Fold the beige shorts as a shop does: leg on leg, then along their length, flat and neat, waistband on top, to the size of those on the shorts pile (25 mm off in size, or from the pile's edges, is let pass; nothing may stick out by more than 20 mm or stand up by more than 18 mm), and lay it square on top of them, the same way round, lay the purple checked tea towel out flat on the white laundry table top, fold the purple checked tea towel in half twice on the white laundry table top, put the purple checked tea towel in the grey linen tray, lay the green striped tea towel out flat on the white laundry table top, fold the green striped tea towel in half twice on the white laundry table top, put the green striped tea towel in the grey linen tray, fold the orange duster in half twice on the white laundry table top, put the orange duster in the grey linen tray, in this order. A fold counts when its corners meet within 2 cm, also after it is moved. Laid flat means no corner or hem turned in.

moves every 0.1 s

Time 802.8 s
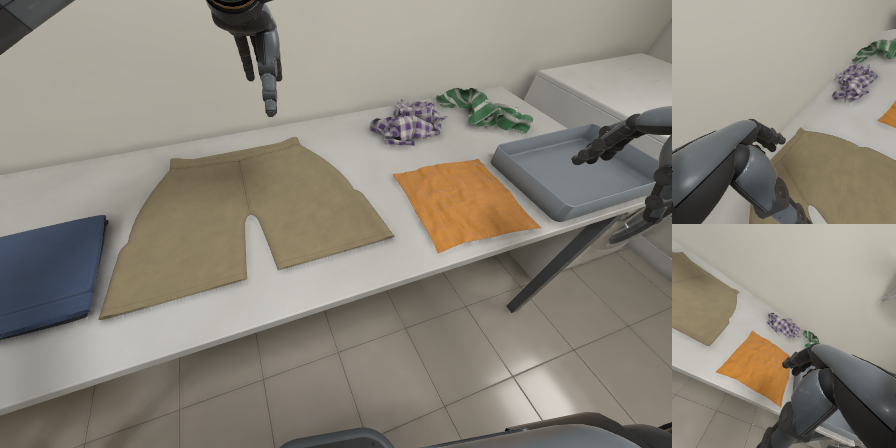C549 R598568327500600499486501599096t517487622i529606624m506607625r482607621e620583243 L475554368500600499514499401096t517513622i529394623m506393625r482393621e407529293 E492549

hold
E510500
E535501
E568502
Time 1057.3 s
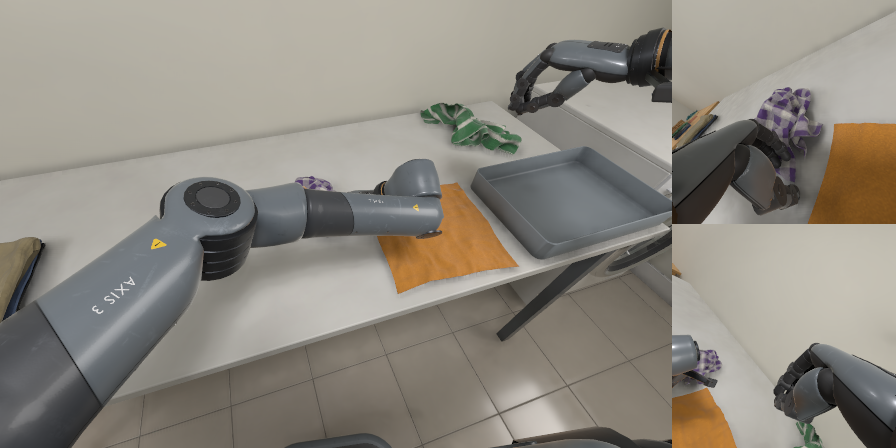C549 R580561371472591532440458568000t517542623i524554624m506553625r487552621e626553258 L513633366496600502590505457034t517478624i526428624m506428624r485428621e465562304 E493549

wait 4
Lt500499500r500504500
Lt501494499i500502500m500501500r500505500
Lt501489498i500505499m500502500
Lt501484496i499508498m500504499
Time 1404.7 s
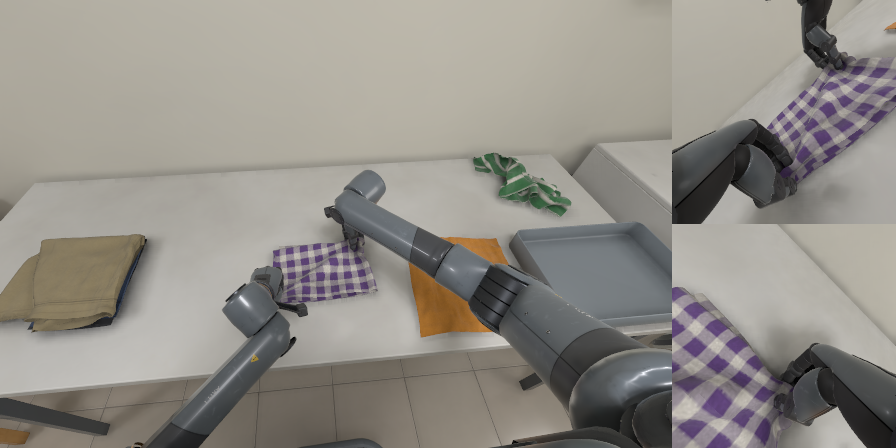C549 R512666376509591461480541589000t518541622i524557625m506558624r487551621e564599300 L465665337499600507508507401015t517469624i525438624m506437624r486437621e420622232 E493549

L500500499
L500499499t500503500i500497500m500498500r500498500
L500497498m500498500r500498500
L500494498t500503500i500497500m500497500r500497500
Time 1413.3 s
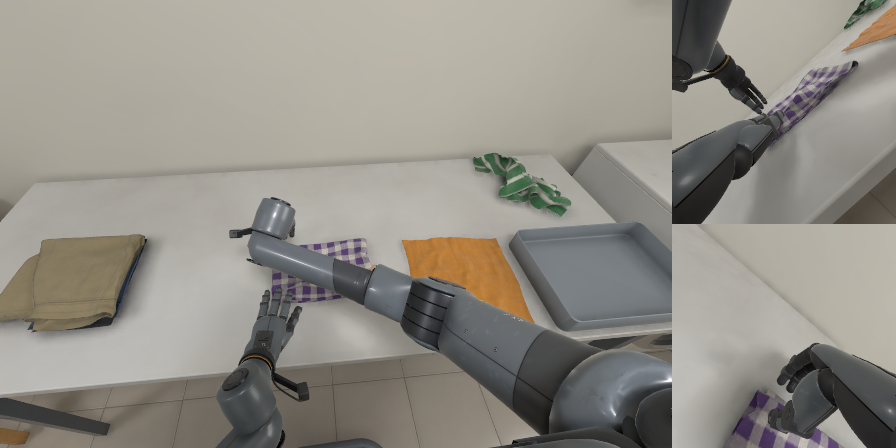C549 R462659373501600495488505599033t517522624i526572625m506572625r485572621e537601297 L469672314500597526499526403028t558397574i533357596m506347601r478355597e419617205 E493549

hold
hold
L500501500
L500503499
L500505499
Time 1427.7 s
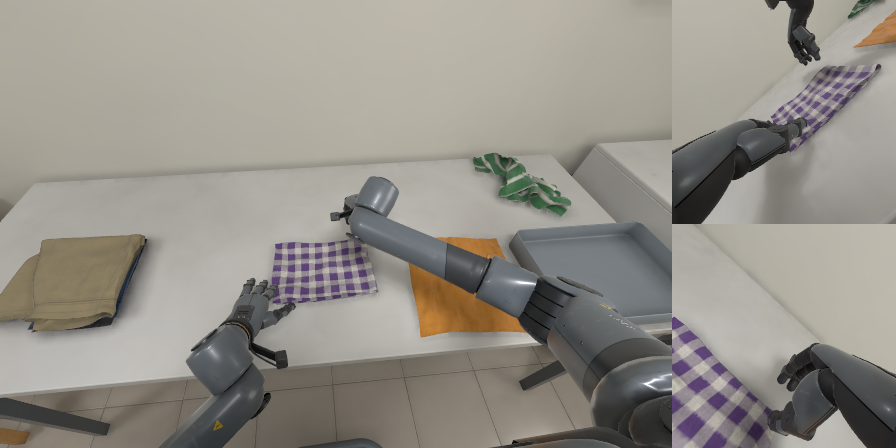C549 R512653382501600496481504598038t516520624i526574625m506574625r485575621e580599295 L461660318500599513499513401049t579436600i531376614m506365618r479364606e410615213 E493549

Lt446585533m500534511r503530519
Lt444559514i499513506
Lt466531501m500508501r501515506
Lt488515497
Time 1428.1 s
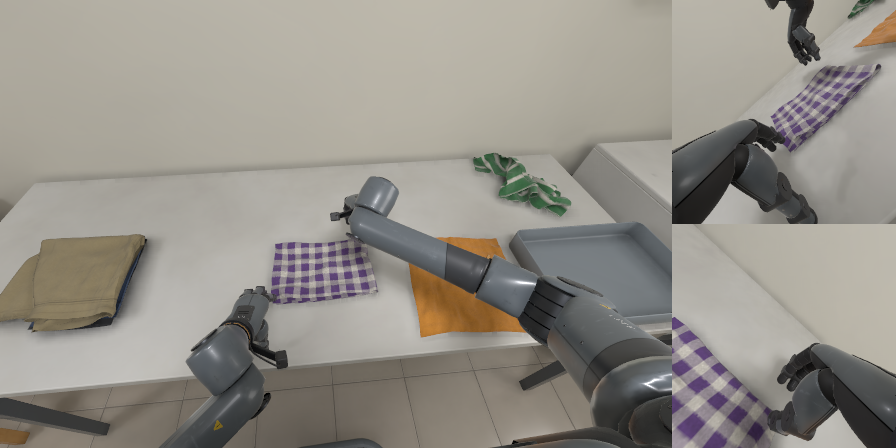C549 R512653382501600496481504598038t516520624i526574625m506574625r485575621e580599295 L461660318501599513499513401096t523509623i529393623m506393625r482391621e410615213 E493549

Lt493506498
Lr500501500
Lt495500500i500501501m500502500r500502500
L500498504
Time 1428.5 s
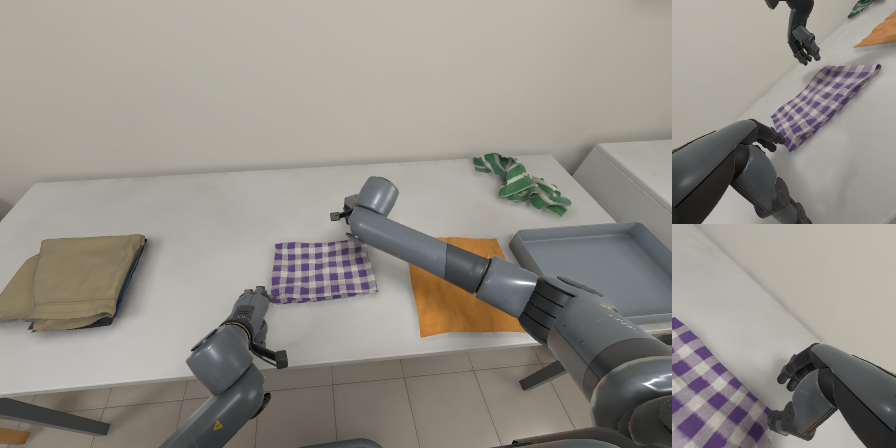C549 R512653382501600496481504598038t516520624i526574625m506574625r485575621e580599295 L461660318501599512499513401096t517512622i529394623m506394625r482394621e410615213 E493549

R501500499 L501495509499500500500i500504501
R502501499 L501491516498500500500t500497501i500501500r500503500
R503502499 L501488522498500500500t500492502i500502500m500502500r501506500
L502488525498500500500t500496501i500501499m500503499r500503500
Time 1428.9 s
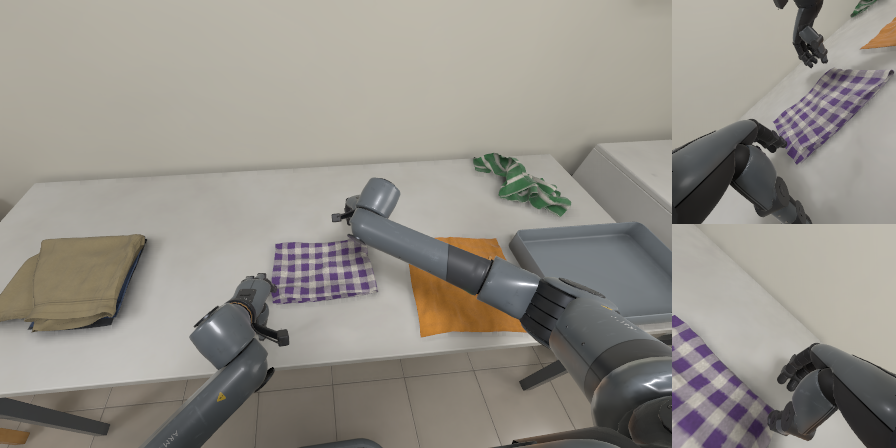C549 R513654381501600496481504598038t516520624i526574625m506574625r485575621e581599294 L462656326500599510499510401092t517507624i528402626m506396625r483399621e411617220 E493549

R502501499500501501500 L502489525498500500500t500494500i500502499m500506499r500505500
R502501498e503498500 L502491524498500500500t500496500m500505500r500505500
L502492524498500500500t500496500i500501499m500506501
R501501499 L502493525498501500500t500495500i500501499m500506501r500505500e501500529
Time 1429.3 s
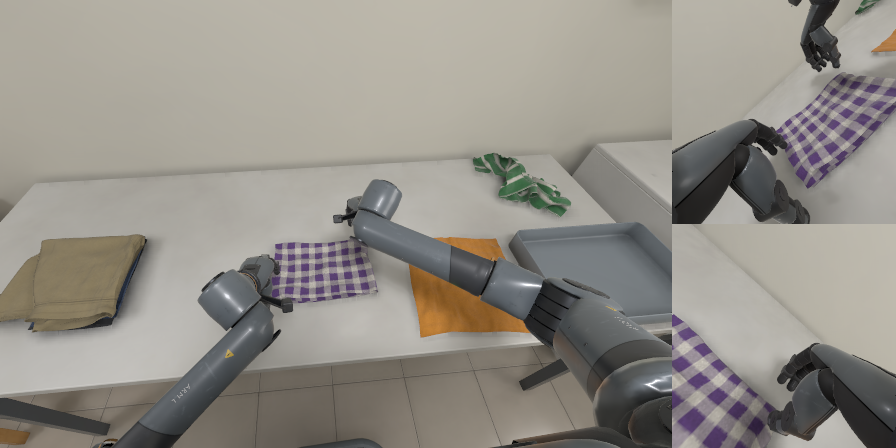C549 R514654381500600496482504598038t516520624i526574625m506574625r485575621e582599294 L463652337500600507499507400083t517502624i528404625m506402625r483404621e413619233 E493549

R501503499 L502494525498501500500i500504500m500505500r500505500
L502496525498500500500t500496500m500504500r500505500
R500502500 L502498525498500500500t500496500i500505500m500504500r500505500
L503499525498500500500t500496500m500505500r500505500
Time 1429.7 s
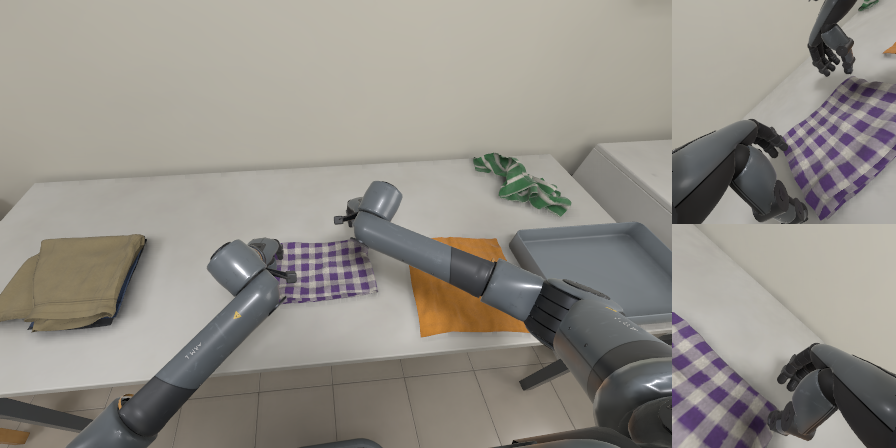C549 R514655381500600496482504598038t516520624i526574625m506574625r485575621e582599294 L464651348500600503498503400072t517497624i528409625m506408625r484410621e415618245 E493549

R500502500 L503500526498500500500t500496500i500505500m500506500r500505500
L503501527498500500500t500496500i500504500r500505500
R500502500 L503503527498500500500t500495500i499505500m500506500r500505500
R500502499 L504503526498500500500t500491500i499509500m500505500r500505500
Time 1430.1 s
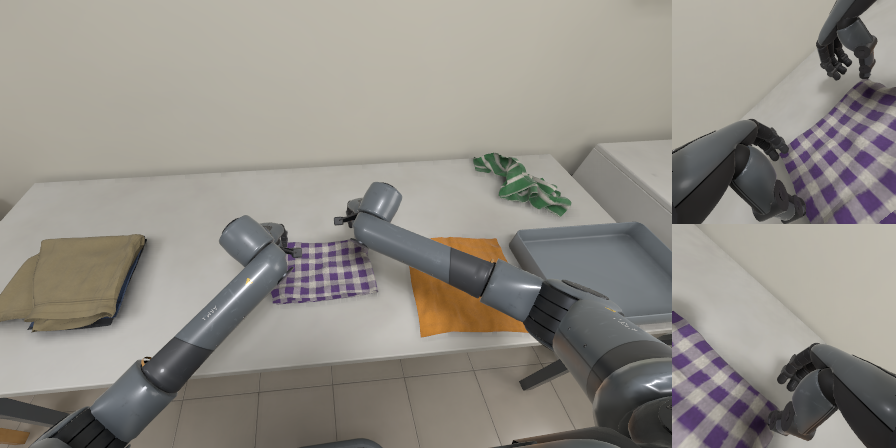C549 R514656381501600496482504598038t516520624i526574625m506574625r485575621e582599293 L465652359500600499498499400061t517492624i527414625m506415625r484416621e419617256 E493549

R500502499 L504504526t500495500i499505500m500506500r500505500
R500502500 L504505526499500500500t500492500i499509500m500505500r500505500
R500503500 L503506526498500500500t500497500i500505500m500505500r500505500
R500505500 L503509524t500497500i500505500m500505500r500505500
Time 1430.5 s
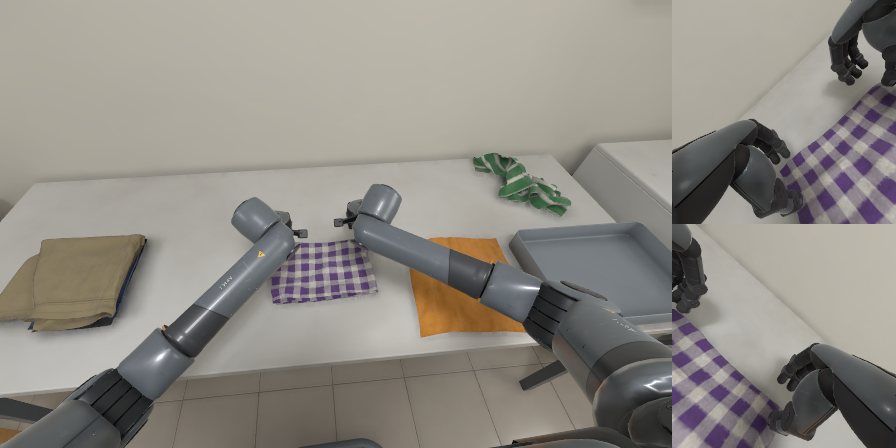C549 R514657381500600496482504598038t516520624i526574625m506574625r485575621e582600293 L467654371500600496498496400046t517485624i526423625m506421625r485422621e424613267 E493549

R500507500 L502511520499500500500t500497500i500503500m500505500r500504500
R500508500 L502511514t500496500m500504500
R500507499 L501510510i500503499m500502499
R500504499 L501507505t500492499i500506499m500503499r500501500
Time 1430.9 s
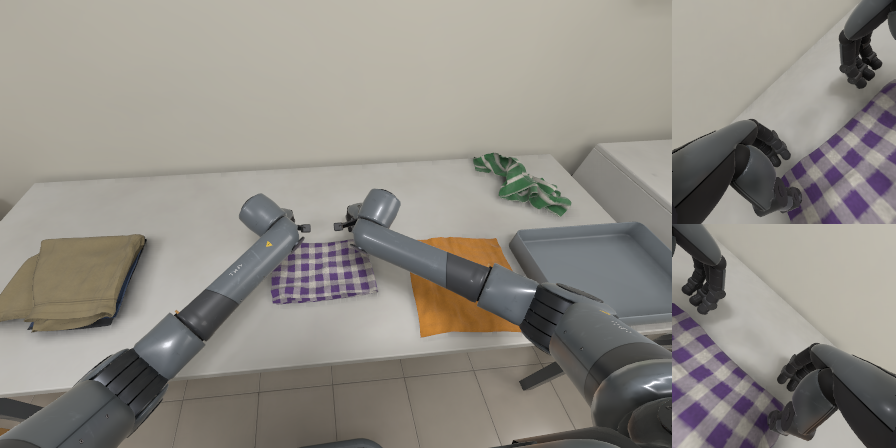C549 R514660380500600496482504598038t516520624i526574625m506574625r485575621e581601293 L468659377500600495498495400039t517481624i526426624m506425624r485425621e428611273 E493549

R501502500 Lt499499500i500501500m500501500
Li500499501
R500500500 L499501500
Li500498500
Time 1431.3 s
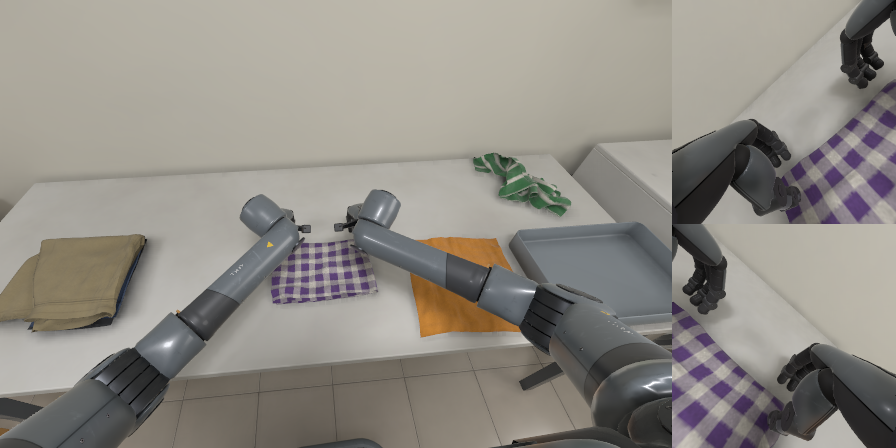C549 R514661381500600496482504598038t516520624i526574625m506574625r485575621e581601293 L468660377500600495498495400037t517480624i526426625m506426625r485426621e428611273 E493549

Lt500501500
R500502500 L500501500
R500504499 L500504500
R499508498 L500509500
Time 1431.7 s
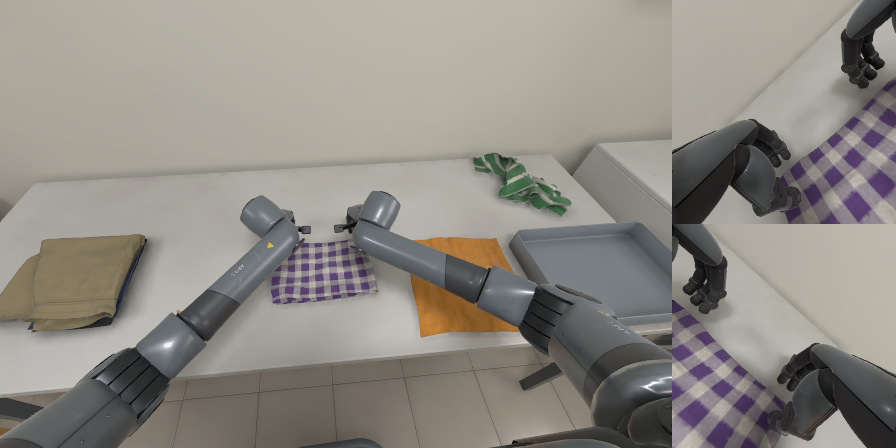C549 R514662380500600496482504598038t516520624i526574625m506574625r485575621e580601293 L468661377500600495498495400039t516481624i526426625m506426625r485426621e429611273 E493549

R499511499 L500512500
R499512499 L501512500501500500500
R499511499 L501510501
R499508499 L500507500
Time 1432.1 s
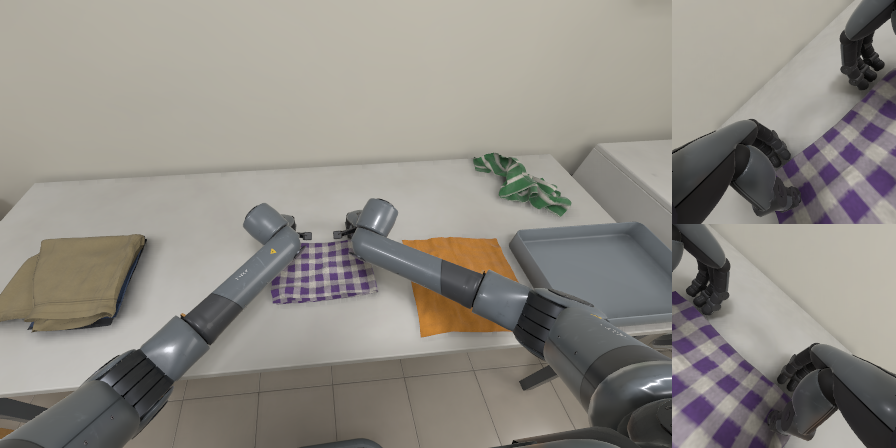C549 R514667380500600496482504598038t516520624i526574625m506574625r485575621e579603292 L468666377500600496498496400039t516481624i526426625m506426625r485426621e430611273 E493549

R500505499 L500505500
L500503500
R500501500
Rt501499500
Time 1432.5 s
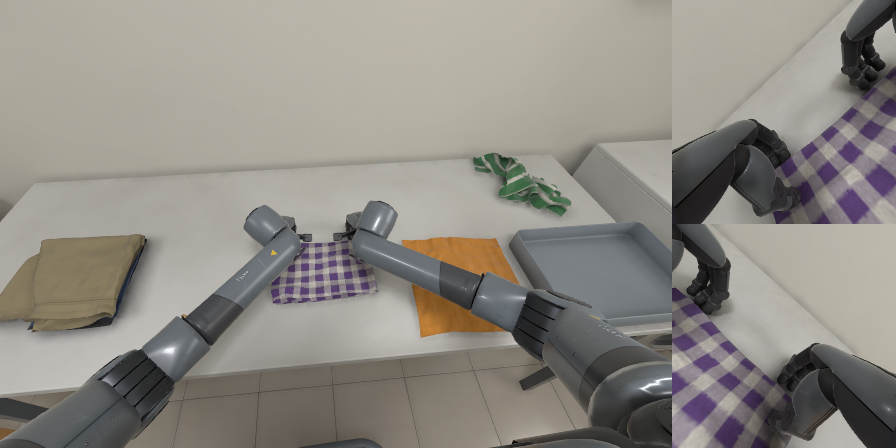C549 R514668380501600496482504598038t516520624i526574625m506574625r485575621e578603291 L468667378500600496498496400039t516481624i526426625m506426625r485426621e430611273 E493549

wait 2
R499501500 L500501500
R500502500 L500503500
R500503500 L500503500
R500504500 L500503500
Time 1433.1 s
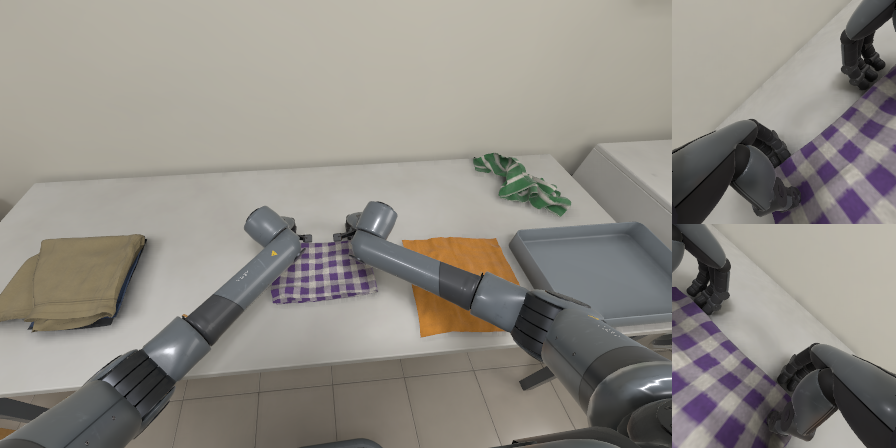C549 R514669380500600496482504598039t517519624i526574625m506574625r485575621e578603292 L468668378500600496498496400039t516481624i526426625m506426625r485426621e430612273 E493549

R500505500 L500504500
R500505500499500499500
L500505500
Lt501500500
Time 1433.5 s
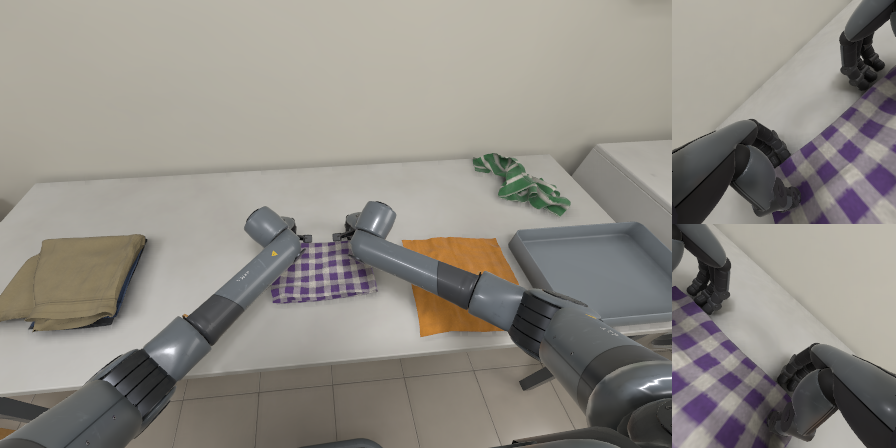C549 R513669381501600496482504598039t517519624i526574625m506574625r485575621e577603293 L468668378500600497498497400039t516481624i526426625m506426625r485426621e431612274 E493549

R501506499
Rt500501500
R501505499499500500500
Lt501499500
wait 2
Rt500502500i500499500m500499500r500496500 Lt501498500i500501500m500501500r500504500
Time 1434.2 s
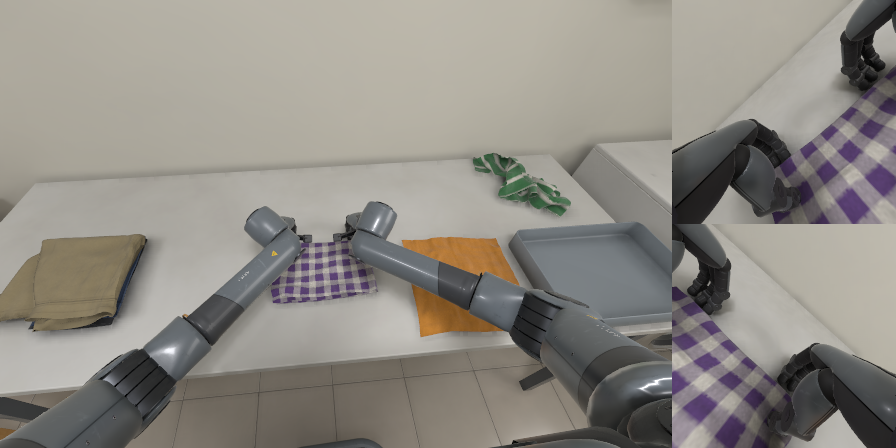C549 R514669381501600496482504598039t517519623i526574625m506574625r485575621e578603292 L468668378500600497498497400039t516481624i526426625m506426625r485426621e431612274 E493549

R500506500t500506499i500497499m500498499r501494500 Lt501494499i500503499m500502499r501506500
Rt501510498i500494499m500497499 Lt501490498i500505499m500503499
Rt501515497i499491498m500496499 Lt501485497i499508499m500504499
R501505500t502514498r500498500 Lt501486497
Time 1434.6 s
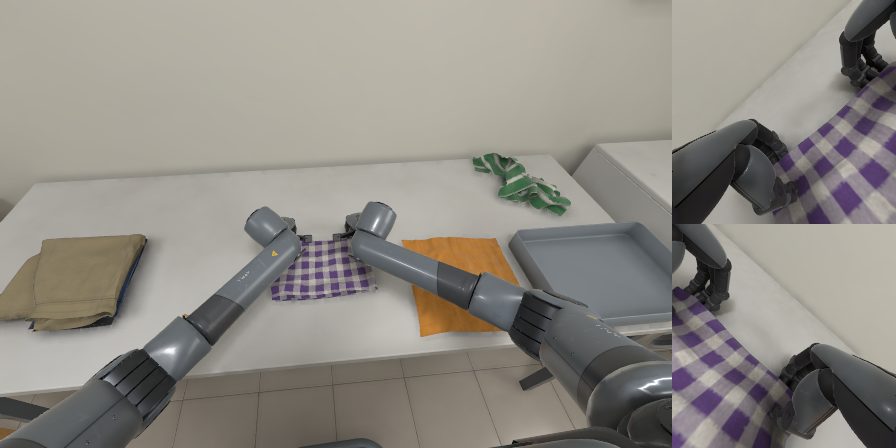C549 R513669380501600495482505598024t517529622i525568623m506571624r485569621e577603292 L468668378500600496498496400024t517471622i526432624m506429624r485431621e431612274 E493549

Rt501506500i500496500r500498500 Lt501494499i500503500r500502500
Rt500503500i500498500m500497500r500497500 Lt500497500i500502500m500503500r500503500
Rr500497500 L500505499t500500501r500503500
R501505500t500499501i500499501r500497500 Lt500501501r500503500
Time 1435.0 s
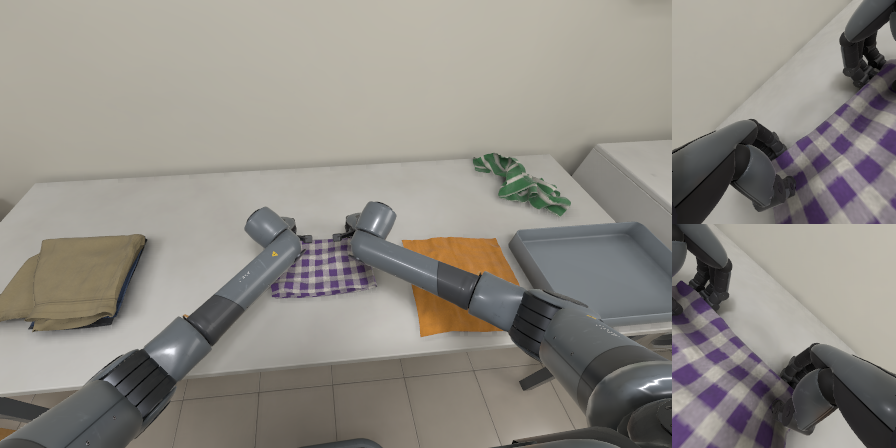C549 R513669380501600495481505598017t517533621i525565623m506568624r486566621e577603292 L468668378500600497498497400018t517467621i525434624m506432624r486434621e431612274 E493549

Rt500497501i500500501r500497500 Lt500503501r500503500
Rm500499501
Rt500497501r500498500 L499506500t500504502i500499501m500500501
Rt500498501m500499500r500498500 Lt500501501i500501501m500501501
Rm500499500 Lt500498500i500502500m500502500r500501500
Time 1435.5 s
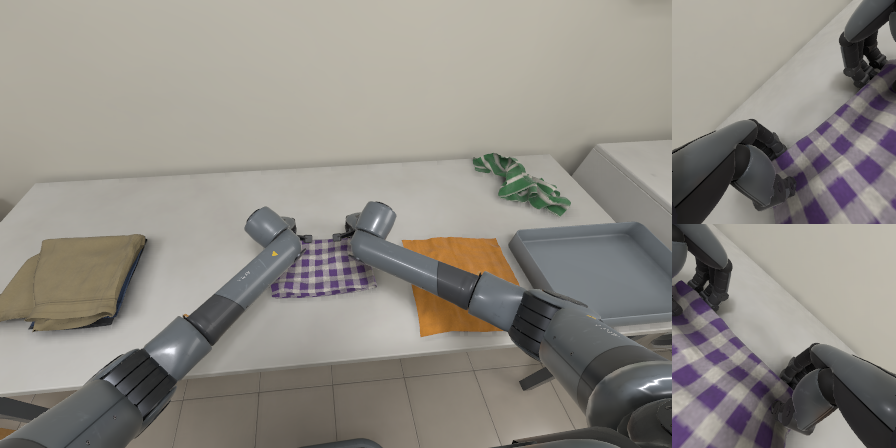C549 R513669381501600496481504598017t517532622i525565624m506567624r486563621e577603292 L468668378500600497498497400018t517468622i525434624m506433624r486437621e431612274 E493549

R501506500t500501500i500499500m500498500 L499506499t501494499i500505499m500504499r500502500
Rt500504499i500497499m500497499 Lt501495499
Rt501508498i500494499m500496499r500499500 Lt501492498i500505499m500504499r500502500
Rt501510497i499493498m500496499 L499505500i500504499r500502500
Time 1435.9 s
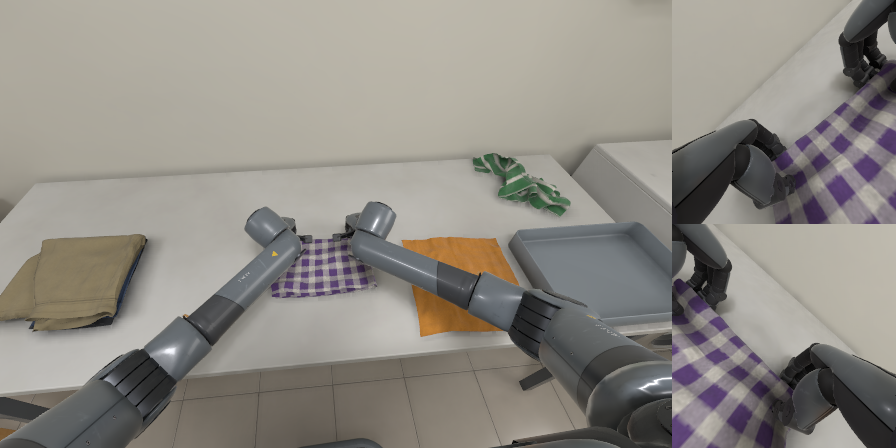C549 R513669381501600496481505598013t517534621i525563624m506564623r486562621e577603293 L468668378500600497498497400011t517465622i525438623m506436624r486439621e431612274 E493549

Rt501514496i499492498m500496499 Lt501490497i500505499m500504499
Ri499493498m500496499r500498500
Rt501511496i499493498m500496499 Lt501488496i499507498m500504499r500501500
R502505500t501510497m500496499r500498500 Lr500502500
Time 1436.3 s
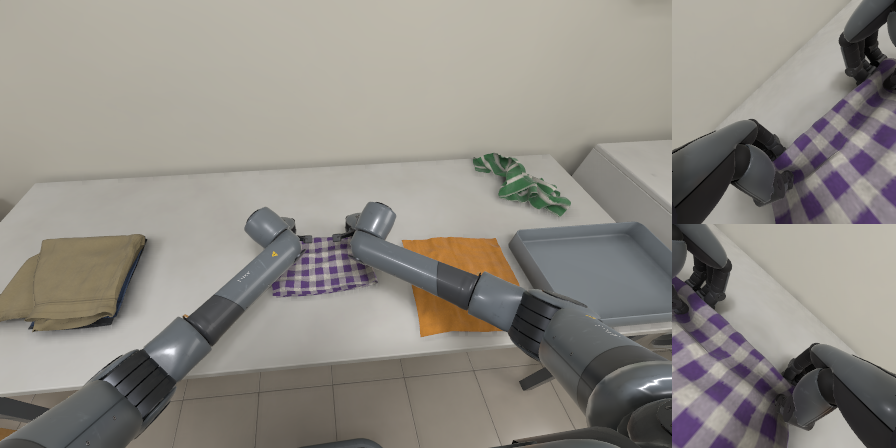C549 R513669380501600495481505598002t518541620i525559623m506561623r486560621e577603292 L468668378500600497498497400003t518459620i525441623m506439623r486440621e431612273 E493549

Rt502512496i499491498m500496499r500498500 L500505500t502488496i499508498m500504499
Rm500496499r500498500 Lm500504499
R502506500t501511496m500495499r500497500 Li499509498m500505499r500501500
Rt501509496i499492497r500497500 L499506500t501490496r500502500
Lt501489496m500505499
Rt501510497m500496499r500498500 Lr500502500
Rt502515494i499489496m500495498 Lt502486494i499510496m500506498
Rt502517493i499488496m500494498 L499506499t502485494r500502500
R501506500t502518492i499487495r500498499 Lt502482492i499513495m500507497
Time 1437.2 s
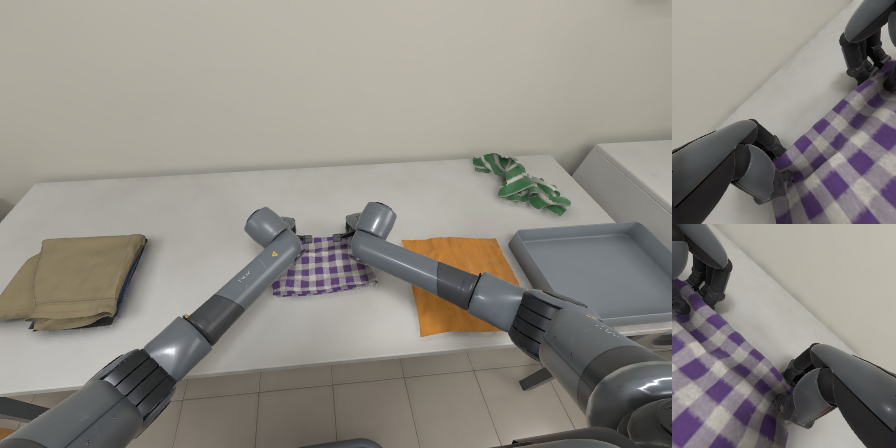C549 R513669381500600496481504598000t518542621i525558624m506559624r487556622e577603292 L468668378500600497498497400000t517458621i525442623m506441624r487445621e431612274 E493549

Rm500493498 Lt503481492
Rt502519492i499486495
Li499514495m500507497
R502505500m500493497r500498500
R502506500t502520491i499485494m500492497 Lt503481491m500508497
Rr500498500 Lr500501500
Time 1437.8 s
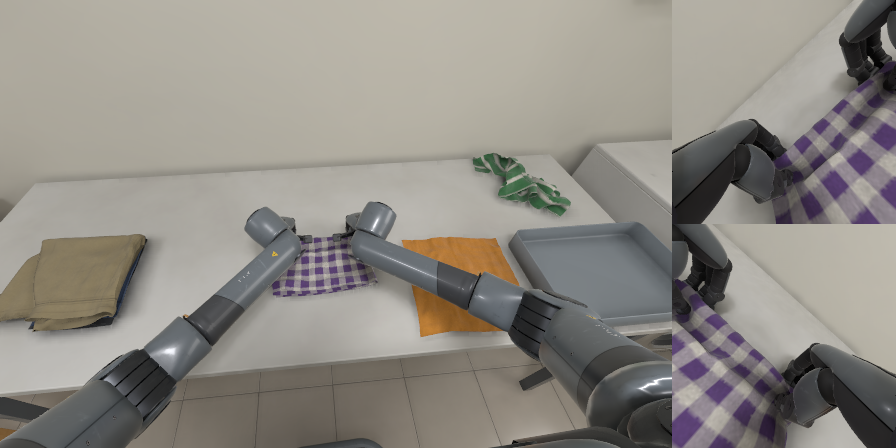C549 R513669381500600496481504598000t518542621i524558624m506558624r487555621e577603293 L468668378500600497498497400000t517458621i525442624m506442624r487446621e431612274 E493549

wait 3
Li499515495
hold
Lt503480491
Li499515494m500508497r500501500
hold
L499506499t503479491
R502501499 L499502498r500501500
R502494498 L500495498
R501484497 L500485497i499516494m500509496
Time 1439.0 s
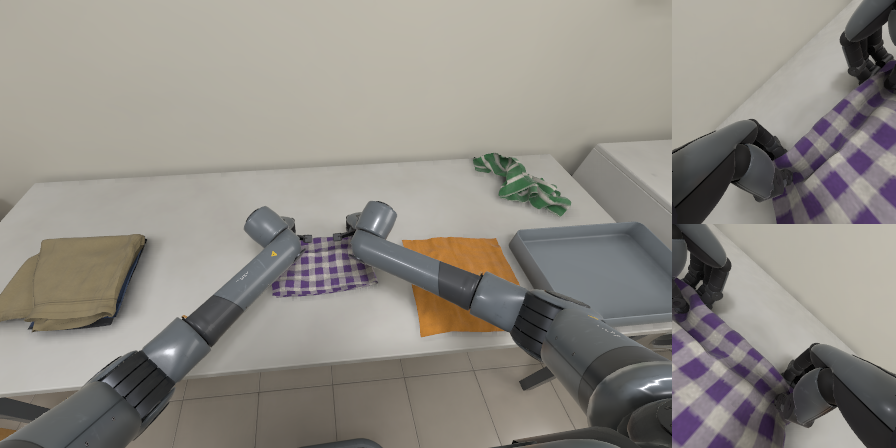C549 R514668380501600495482505598000t518542621i524558624m506558624r487554621e578603291 L468667377500600496498496400000t517457621i524442624m506442625r487448621e430612272 E493549

R501476494r500498500 L500475494
R501472491m500492497 L501471491t504479490
R501472489 L501473489r500501500
R501474487 L501474488m500510496
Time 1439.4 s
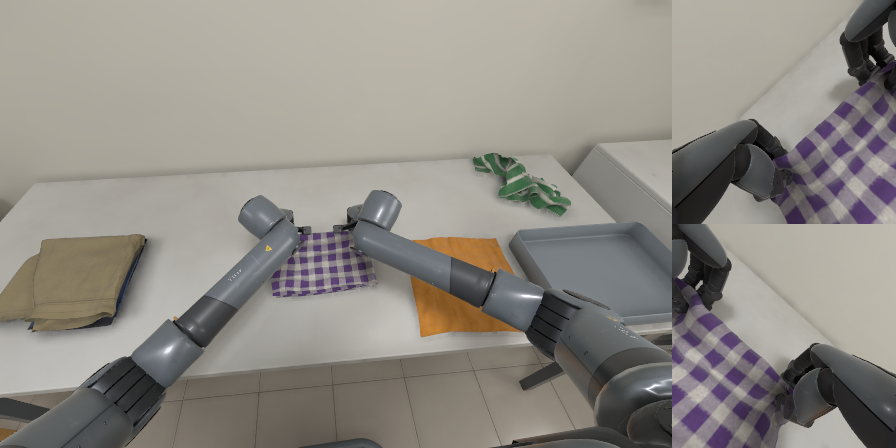C549 R514657376501600495482505598000t517542621i524558624m506557624r487553622e583601291 L468655374500600497498497400000t516457621i524443625m506442625r487448621e427612271 E493549

R501475486t503521491 L501475487
R501475486i499484494 L502475486i499516493
R501475485m500492496e512493498 L501475484
R501476483 L501475483t504478490
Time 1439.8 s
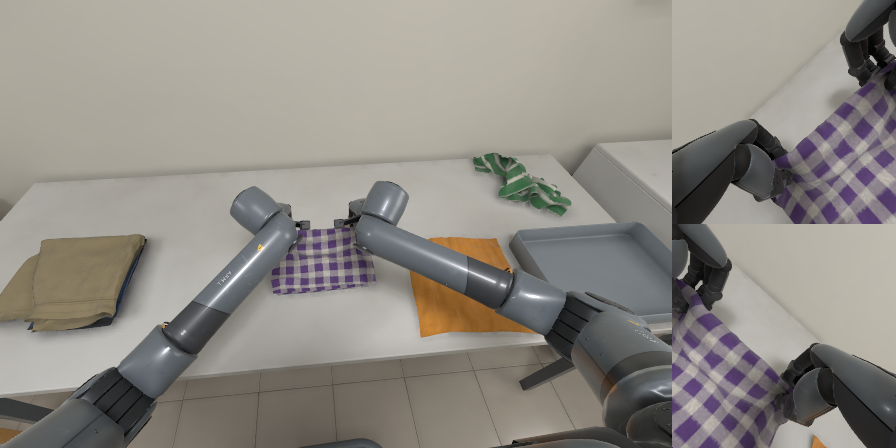C549 R515645370501600496482504598000t518542622i524558624m506558625r487553622e588599289 L469644367500600497498497400000t516457621i524443625m506443625r487449621e425613267 E493549

R501477482t503522490m500491496r500499499 L502477483
R501477482i499483493 L502477483e494501496
R502477482 L502477482r500501500e493500497
R501477483r500499500 L502477483
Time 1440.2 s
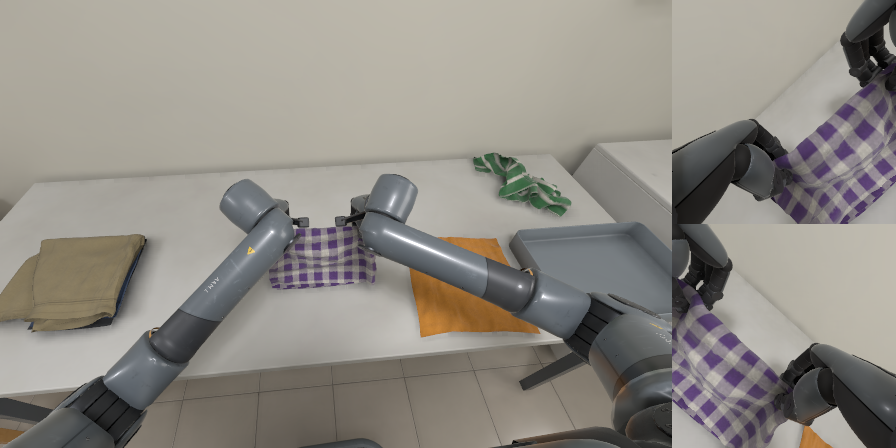C549 R515636363501600496482505598000t518542622i524558625m506557625r487552621e593598287 L469635361500600497498497400000t516457622i524443625m506443625r487449621e422614265 E493549

R501476484 L501476485
R501475486 L501475486
R501475488 L502475488
R501474489 L502474490
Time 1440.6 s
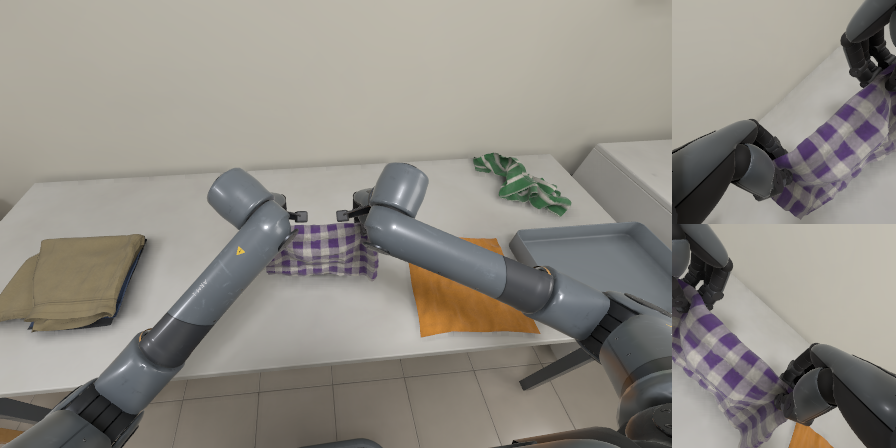C549 R516624356501600495482505598000t518542622i524558625m506557625r487552621e595596287 L470623353500600497498497400000t516457622i524443625m506443625r487450621e422614265 E493549

R501473490 L501473490
R500474492e503491506 L501474492
R500477493 L501477494
R500482496 L500482495
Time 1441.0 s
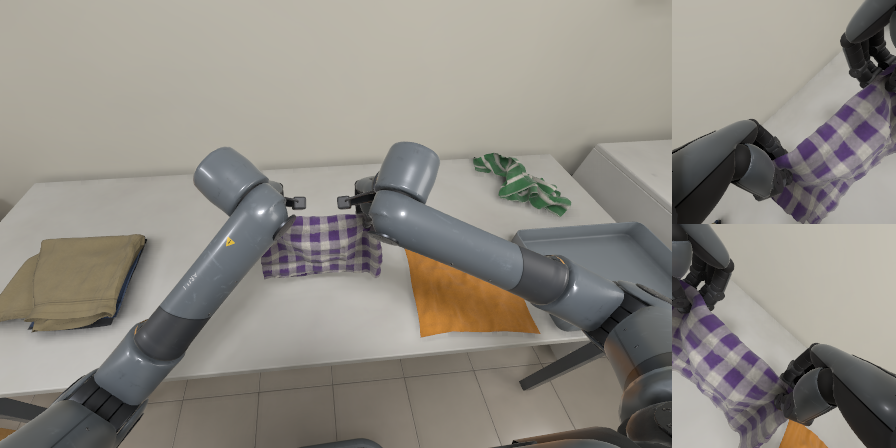C549 R516613352501600495482505598000t518542622i524558625m506557625r487552621e597592289 L470612350500600497498496400000t516457622i524443625m506443625r487450621e423612268 E493549

R500488498 L500487497
R500493498 L500493499
hold
hold
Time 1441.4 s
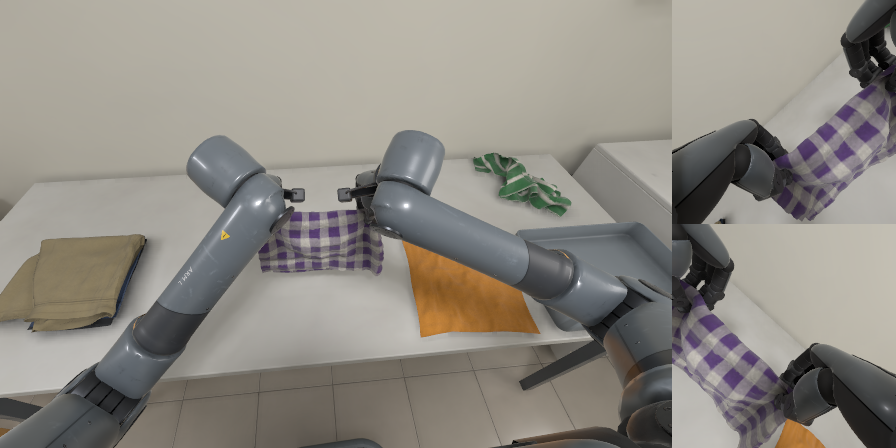C549 R516609351501600495482505598000t518542622i524558625m506557625r487552621e596592289 L470608349500600496498496400000t516457622i524443625m506443625r487450621e423612269 E493549

hold
hold
hold
hold
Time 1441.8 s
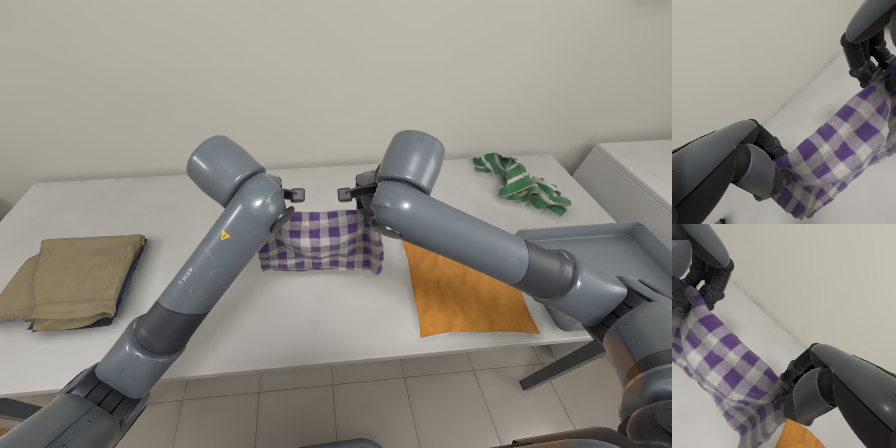C549 R516609351501600495482505598000t518542622i524558625m506557625r487552621e596592289 L470608349500600496498496400000t516457622i524443625m506443625r487450621e423612269 E493549

R500500500
hold
hold
E496500
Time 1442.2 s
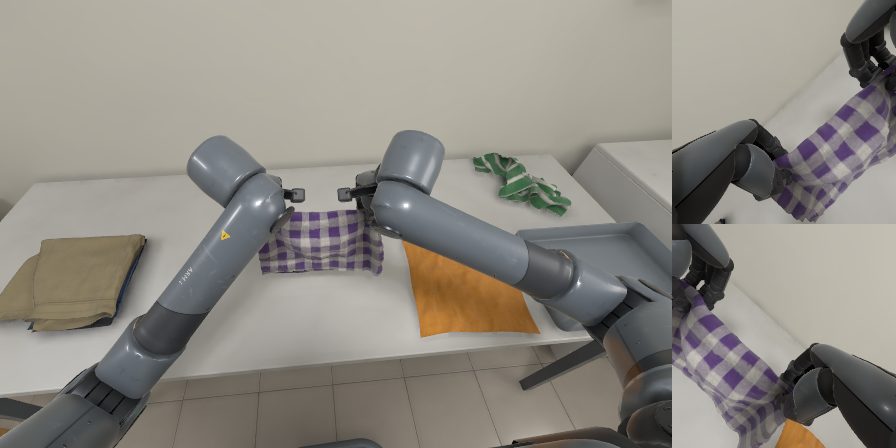C549 R516609351501600495482505598000t518542622i524558625m506557625r487552621e596592289 L470608349500600496498496400000t516457622i524443625m506443625r487450621e423612269 E493549

E478498
E448495
E414491
E386488
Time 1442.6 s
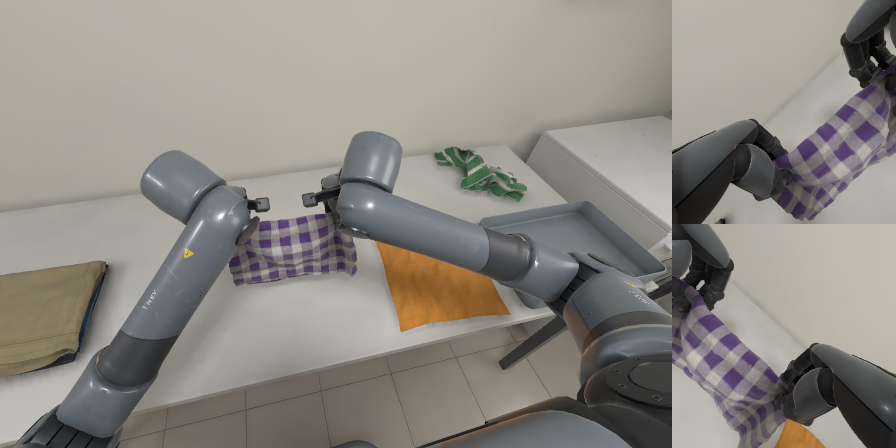C548 R501610352501600495469505595000t518542622i524558625m506557625r487552621e588592301 L456608344500600496511496401000t516457622i524443625m506443625r487450621e419612259 E486548

E370486
E368486
E382487
E410490
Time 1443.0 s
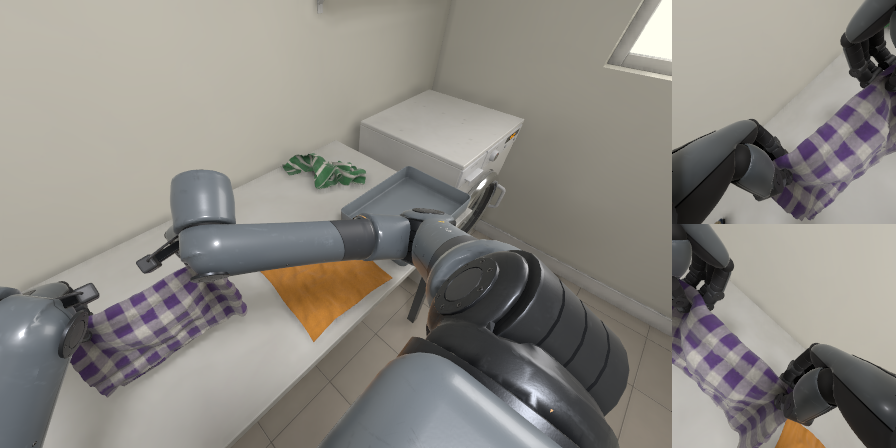C544 R431611330504600497420505560000t518542622i524558625m506557625r487552621e532593339 L399610297502600497566496425000t516457622i524443625m506443625r487450621e418613207 E451544

E446494
hold
hold
hold
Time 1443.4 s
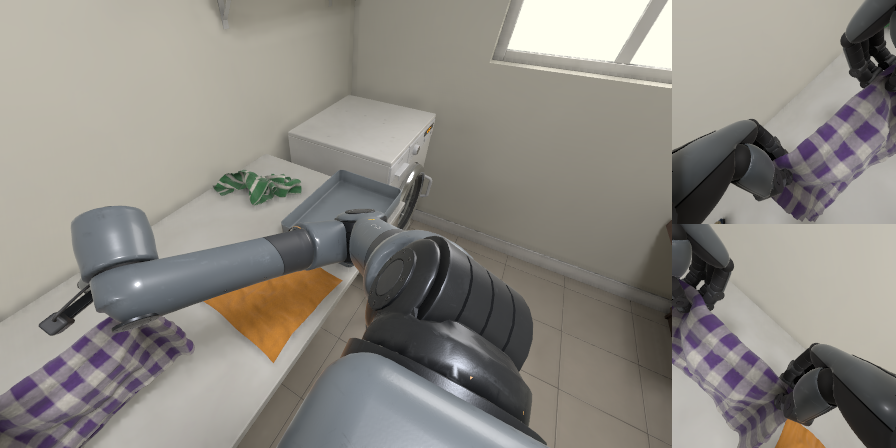C543 R414611315504600498411505544000t518542622i524558625m506557625r487552621e511594342 L388610277503600497579496438000t516457622i524443625m506443625r487450621e423613192 E440543

hold
hold
hold
hold
E501500
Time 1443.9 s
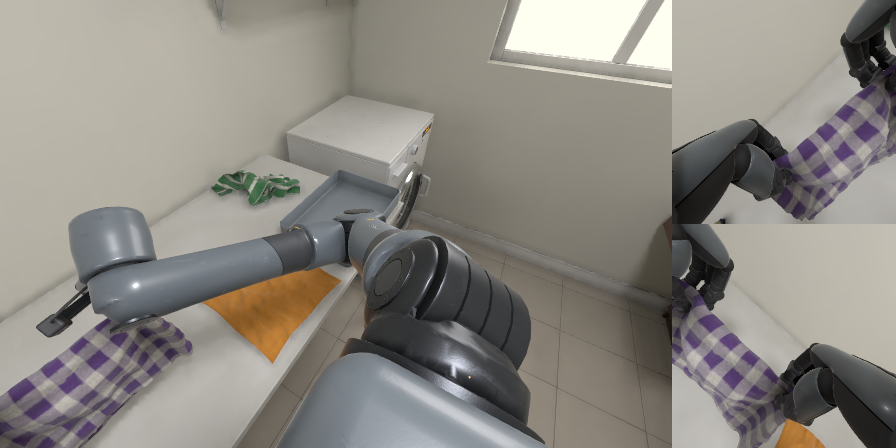C543 R414611315504600498410505544000t518542622i524558625m506557625r487552621e511594342 L388610277503600497579496439000t516457622i524443625m506443625r487450621e424613192 E440543

E516502
E543506
E577511
E608516
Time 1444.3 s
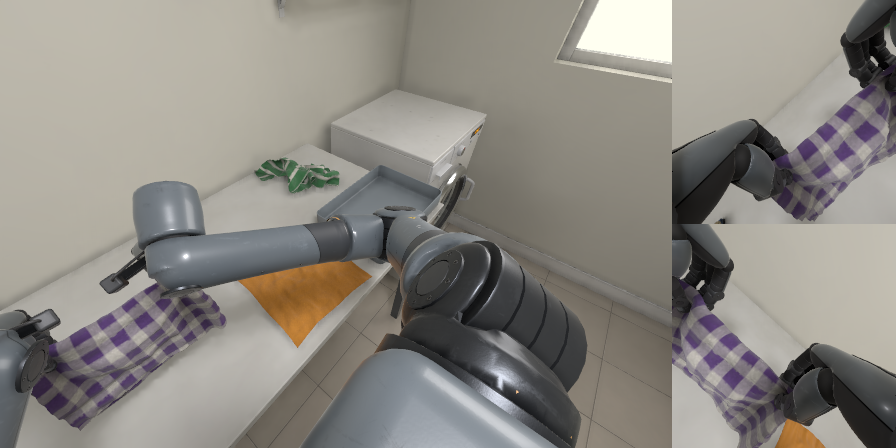C545 R433611331504600497422505562000t518542622i524558625m506557625r487552621e534593338 L400610299502600497564496423000t516457622i524443625m506443625r487450621e417613209 E452545

E630519
E639520
E636519
E618517
